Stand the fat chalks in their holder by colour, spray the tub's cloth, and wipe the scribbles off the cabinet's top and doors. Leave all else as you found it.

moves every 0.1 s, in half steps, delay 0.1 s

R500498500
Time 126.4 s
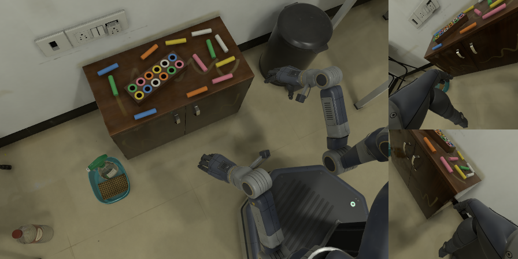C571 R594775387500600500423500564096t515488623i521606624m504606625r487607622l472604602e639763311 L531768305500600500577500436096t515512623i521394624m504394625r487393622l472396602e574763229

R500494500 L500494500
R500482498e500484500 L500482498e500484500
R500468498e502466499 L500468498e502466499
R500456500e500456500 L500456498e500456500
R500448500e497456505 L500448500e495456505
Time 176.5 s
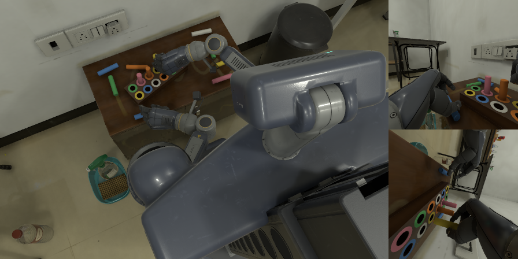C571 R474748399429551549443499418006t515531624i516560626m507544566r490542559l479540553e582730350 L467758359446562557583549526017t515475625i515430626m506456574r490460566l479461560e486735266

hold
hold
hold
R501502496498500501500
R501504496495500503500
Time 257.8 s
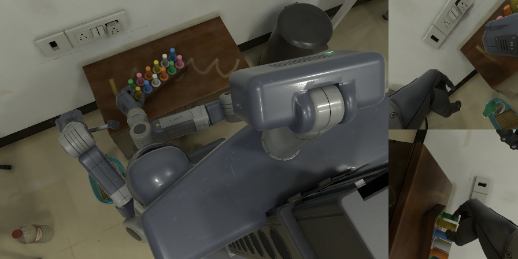C571 R457749368529552580406500534016t515526624i515569626m506544570r490540564l478540556e540718344 L416739328484598492542500409017t515476624i515431625m507457574r490460566l479461560e471732258

R531446510496512516500m500500502r500500502l500500502
R549448527495516521500m500500502l500500502
R566450543491522527500m500500502
R576454552490526531500m500500502e556524522
R581454557490528533500t500496500i500503500m500500502 L504498501
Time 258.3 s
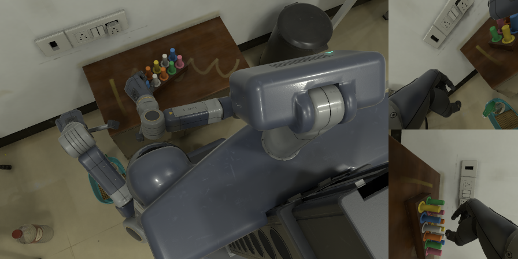C571 R471736376530564571415483550016t515526624i515569626m507543573r490540566l478539559e551723349 L416739328484598492542500409017t515476624i515431625m507457574r490460566l479461560e471732258

R581456557490528533500t500488500i500511500 L518498511499508504500e519508515
R583458558492528533500t500497500i500502500 L537500524498518508500e543514533
R585460558492528533500t500493500i500507500 L557504537497528514500e575522556
R586462558490528533500t500487500i500513499 L573506547495536519500t500504500i500495500e605520575
R586466558489528534500t500481500i500519499 L586508554497542522500t500509500i500491500e633506580
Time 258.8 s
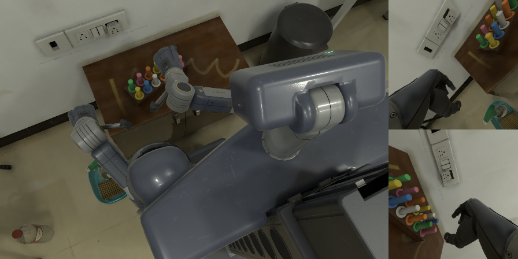C571 R493726392523579557440466572033t515514625i515581626m506543574r490540566l478540559e567729348 L427740336473596494524501403019t515477624i515430625m507457574r490460566l479461560e487736270

R579470555490526533500 L586512552497542522500e633490562
R550482533495516519500 L556508532499526514500e575490523
R516492510 L520502509499510506500e511498490
R500498500 Li500499500e482504481
Le480504483
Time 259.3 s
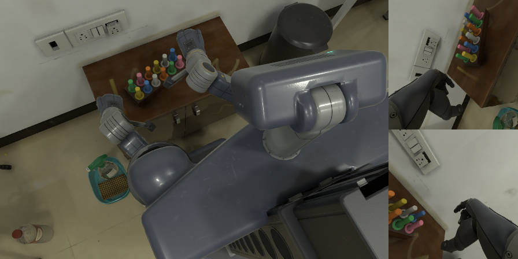C571 R504722399517584551455461580054t515499624i515594625m506543574r490540566l478540559e572731346 L438741344462593499504500400030t515485624i515422625m507457574r490460566l479461560e503735275

Le483504485
Le484502488
R509496504499502504500 L511502505501504502500t500505500i500495500
R541488527494514517500 L545510528501520511500t500508500i500492500e534492488
R574480549491524529500 L577518548502538519500e559486479
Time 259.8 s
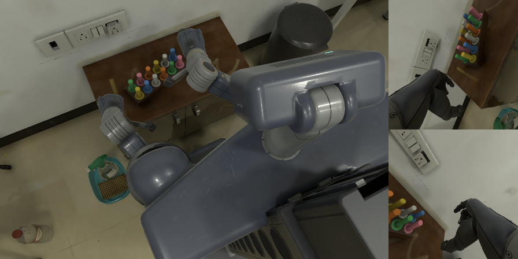C571 R507721402515586548460460583054t515499624i515594625m506543574r490540566l478540559e573731345 L442742346460591502497501400037t515489624i515417625m507457574r490460566l479461560e504734272

R590476559489528534500 L590526553502546523500
R590478561489528536500 L590530553504546524500
R590480561489528536500 L590536553509544523500
R588484559489528534500 L586540552509544521500
R584486554492528533500 L584542552512544519500e495496464
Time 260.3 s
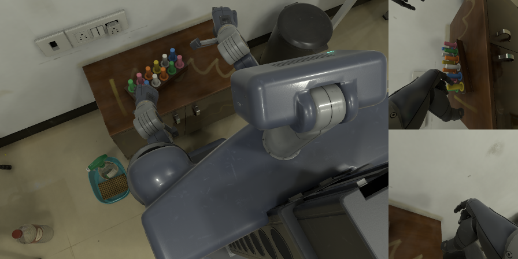C571 R531716418496593537497463593054t515499624i515594625m506543574r490540566l478540559e579733342 L466751362447580526456500410043t515493624i515414625m507457574r490460566l479461560e517729264

R574488549493524529500 L580544551512542517500e479502468
R559490537494518523500 L570544548513538515500
R539494526496514516500 L559544545511534513500
R519496513498508508500 L537538540510526511500
L519530533507518506500
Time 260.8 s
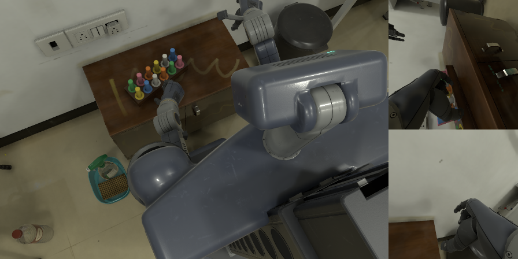C571 R544714427484593534518469593054t515499624i515594625m506543574r490540566l478540559e581732344 L483762376449569552429500430043t515493624i515414625m507457574r490460566l479461560e509731260

L502520525
L491512518502504500500
L484504517
L481500518500502500500
L476498521500506500500
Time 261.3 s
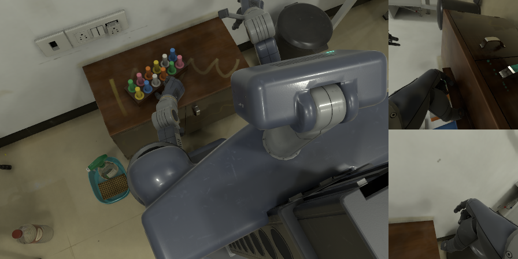C571 R544714427484593534518469593054t515499624i515594625m506543574r490540566l478540559e581732344 L481766382451567555425500433043t516493624i515414625m507457574r490460566l479461560e501734264

L469498525502508500500
L467498527500510500500
L469498527500510500500t499500501
L470500528500510498500
L472500528500510500500i499499500
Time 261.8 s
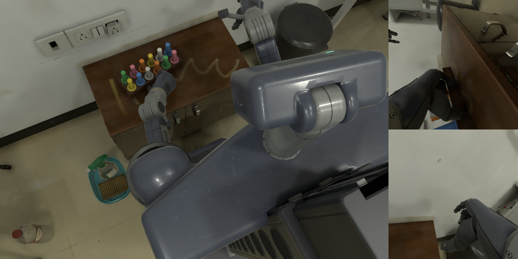C571 R544714427484593534518469593054t515499624i515594625m506543574r490540566l478540559e581732344 L473766390456567559420500440043t515493625i515414625m507457574r490460566l479461560e490736271

L470498528500510500500t499500500
L472498530500510500500t499501500i499501500
L472498530502510500500t500497500i500506500m500500498r500500499l500499499
L474500531502510500500t500494500i501509500m500500497r500500497l501500497
L474500531500510500500m500500497l501500497
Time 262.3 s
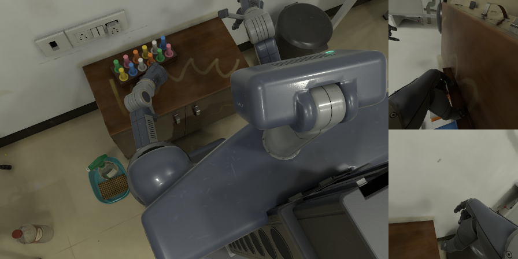C571 R544714427484593534518469593054t515499624i515594625m506543574r490540566l478540559e581732344 L466766398462567563415500448039t516491625i515418625m507457573r490460565l479461558e477735279

L476498531500510500500t499494499i500503500m500500497r500500497l501500497
L476498531500510500500t499498499i499498500m500500497r500500497
L476498531500510500500t499501500i499497500m500500497l500499498
L479498528500508500500t499503500i499496500r500499499l500499499e457484531
L485496521502506500500t499504500i500496500m500500501l500500501
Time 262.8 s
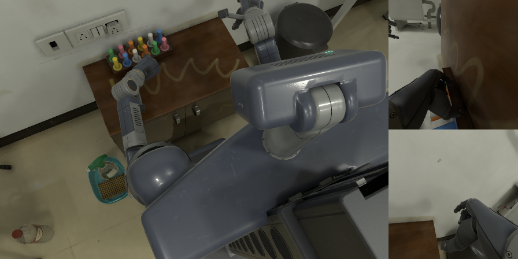C571 R544714427484593534518469593054t515499624i515594625m506543574r490540566l478540559e581732344 L460766407467568566410500456035t516488624i515419626m507457568r490460561l479460555e465731288

L495492503502504500500r500499501
L507486487499502498500m500500502r500500502l500500502
L519480474493496494500t500503500i500497500m500500505r500501505l500501504
L527476465488492491500t500503500r500501503
L536474462479486485500r500500502l500500502
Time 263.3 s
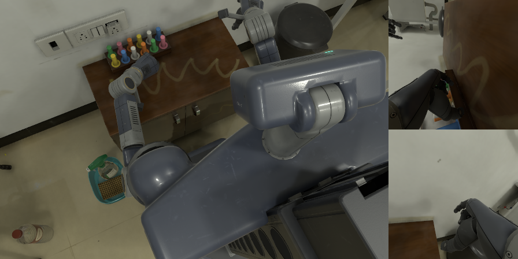C571 R544714427484593534518469593054t515499624i515594625m506543574r490540566l478540559e581732344 L462762403469571563411502455042t516492624i515414626m507457573r490460565l479461559e467732286

L543476459470480478500
L549478459463476474500
L551482461458472471500
L548484464458474471500
L543486467463476474500
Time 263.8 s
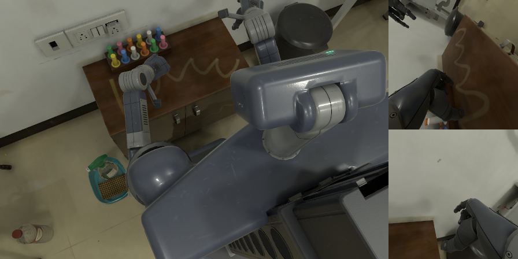C571 R544714427484593534518469593054t515499624i515594625m506543574r490540566l478540559e581732344 L475757391479593529424503436043t515493624i515413626m507457574r490460566l478461559e467732289

L535488474472480479500
L525492482479486485500
L511496490
hold
hold
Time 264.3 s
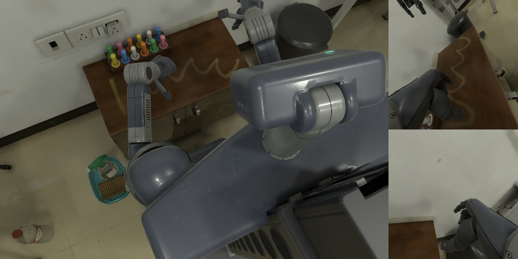C571 R544714427484593534518469593054t515499624i515594625m506543574r490540566l478540559e581732344 L481756386488599512431500428043t515493624i515413626m507457574r490460566l478461559e467731292

hold
B499502500
B495507500
B489515500
B484523499
B479530499
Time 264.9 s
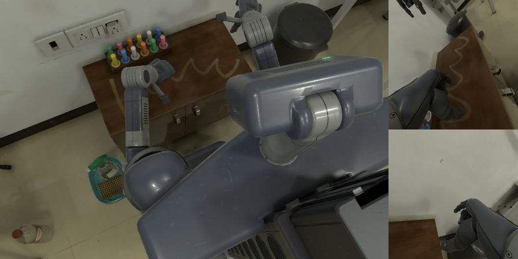C571 R541714421484593534518469593054t515499624i515594625m506543574r490540566l478540559e577732338 L478756380488599512431500428043t515493624i515413626m507457574r490460566l478461559e463731285

B475536499
B471541499
B468546499
B465550499
B463554499
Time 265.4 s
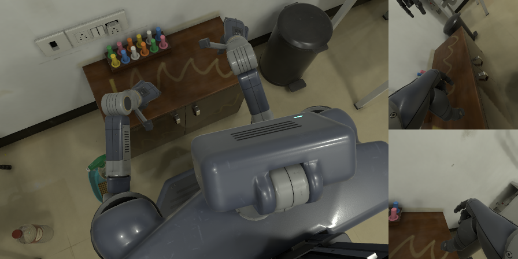C571 R527714397484593534519469593054t515499624i515594625m506543574r490540566l478540559e563732313 L464756356488599512431500428043t515493624i515413626m507457574r490460566l478461559e449731261

B462556499
B461556499
B461556499
B461555498
B463554498
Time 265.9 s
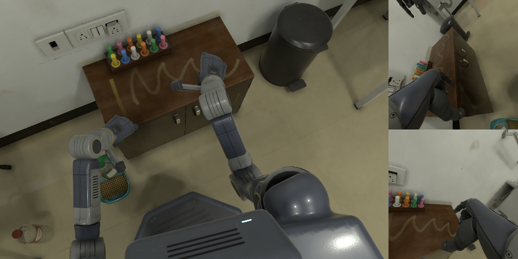C571 R509714364484593534519469593054t515499624i515594625m506543574r490540566l478540559e545732280 L445756324488599512430500428043t515493624i515413626m507457574r490460566l478461559e430731229

B465551499
B467547499
B470542499
B475536499
B479530500
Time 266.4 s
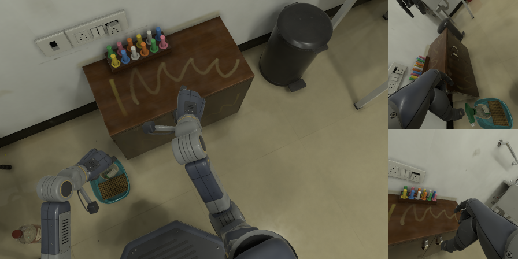C571 R494714338484593534520469593054t515499624i515594625m506543574r490540566l478540559e530732254 L431756298488598512430501429043t515493624i515413626m507457574r490460566l478461559e415731204

B484524500
B489517500
L502498500 B494509499
hold
hold
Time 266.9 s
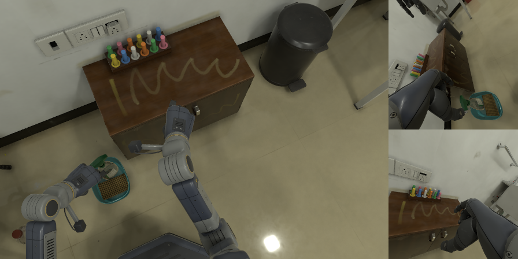C571 R489714330485593534520469593054t515499624i515594625m506543574r490540566l478540559e525732246 L426756290488599512430501429043t515493624i515413626m507457574r490460566l478461559e410731196

hold
hold
hold
hold
hold
R500504498 L500504500
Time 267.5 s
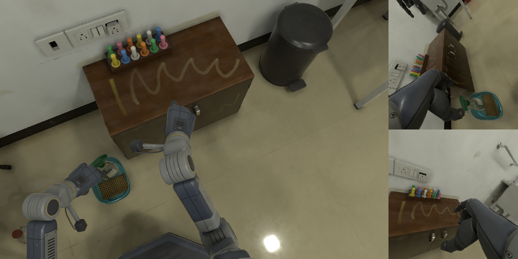C571 R489714330484593534520469593054t515499624i515594625m506543574r490540566l478540559e525732246 L426756290488599512430500429043t515493624i515413626m507457574r490460566l478461559e410731196

R500512498e500514500 L500512500e500514502
R500522500e499526504 L500524498e500528502
R500532500e499536506 L500534498e498538501
R500542500e500542500 L500540498e500540500
R500550498e502544492 L500548500e502542499
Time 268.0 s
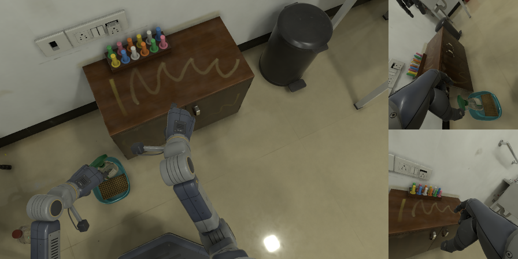C571 R489722330484593534520469593054t515499624i515594625m506543574r490540566l478540559e525740246 L426764290488599512430500429043t515493624i515413626m507457574r490460566l478461559e410739196

R500548498e502542492 L500548500e502542499
R500542498e500542498 L500542500e500540500
R500538498e500540502 L500540500e498540500
R500538498e500540500 L500540498e498540500
R500540500e500540500 L500540498e500540500
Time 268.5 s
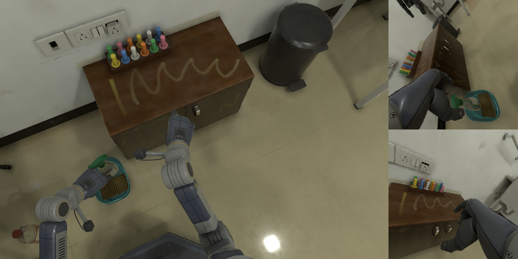C571 R489734330484593534520469593054t515499624i515594625m506543574r490540566l478540559e525751245 L426776290488599512430500429043t515493624i515413626m507457574r490460566l478461559e411750195

R500538500e500540502 L500538500e500540502
R500540498e500540500 L500540500e500540502
R500538498e500540500 L500538500e500540502
R500538498e500540500 L500538498e500540500
R500536500e500540502 L500536498e500540502
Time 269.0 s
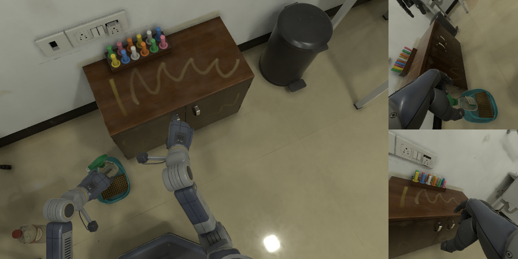C571 R489745330484593534520469593054t515499624i515594625m506543574r490540566l478540559e525762245 L426787290488599512430500429043t515493624i515413626m507457574r490460566l478461559e411761195

R500538500e500540502 L500538500e500540502
R500540500e500540502 L500538500e500540502
R500538498e500540502 L500538500e498540501
R500538498e500540500 L500538498e498540500
R500538498e500540500 L500538498e500540500
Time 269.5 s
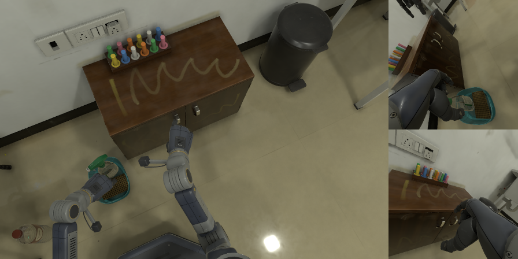C571 R489756330484593534520469593054t515499624i515594625m506543574r490540566l478540559e525773245 L426798290488599512430500429043t515493624i515413626m507457574r490460566l478461559e411772195

R500538500e500540500 L500540500e500540500
R500538500e500540502 L500538500e500540502
R500534500e499540504 L500534500e500540502
R500528498e498538510 L500528500e497538503
R500516498e498526510 L500518500e497528503
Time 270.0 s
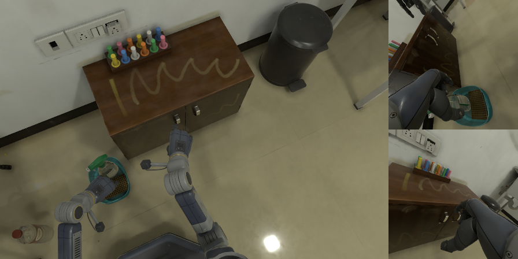C571 R489766330484593534520469593054t515499624i515594625m506543574r490540566l478540559e525784246 L426808290488598512430500429043t515493624i515413626m507457574r490460566l478461559e410783196

R500506500 Le498512501
L500500498
hold
hold
hold
hold
